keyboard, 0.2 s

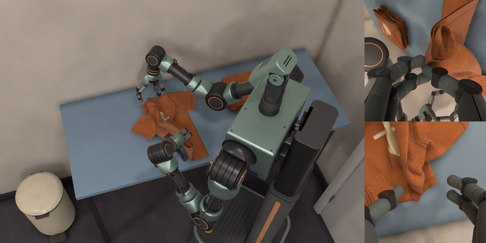R -141 1528 1141, -17 97 -19, -93 -22 -29, 59, tips 0 -39 145, 12 38 147, -12 38 147. L 19 1435 876, 38 62 69, -71 67 -22, 0, tips 0 4 143, 12 -8 145, -12 1 143. Base. Camera 1616, 1 84 55, 100 -1 0

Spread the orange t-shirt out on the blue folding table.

R> d3 f11 s2 l3 x11 thumb 0 9 -1 index 0 -6 -1 middle 0 -5 -1
